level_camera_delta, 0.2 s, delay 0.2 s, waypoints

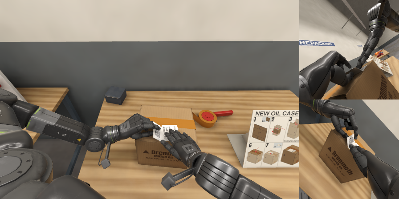R 101 510 218, -2 100 9, -24 -9 97, 29, tips 55 104 74, 27 143 98, 4 154 101, -17 143 100, -39 121 88. L 22 462 307, 84 50 21, -48 87 -12, 4, tips 15 -35 121, 16 -64 126, 7 -45 64, -10 -42 57, -21 -40 52. Base. Head 29 43. Camera 1484, 0 69 72, 100 0 0

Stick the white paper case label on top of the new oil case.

R499507496496500499486t500500500i499499501m503488512r500501498l500502498 L500501500500500500511t501510504i499496500m500503507r500503507l500501505 B500501500 E499500
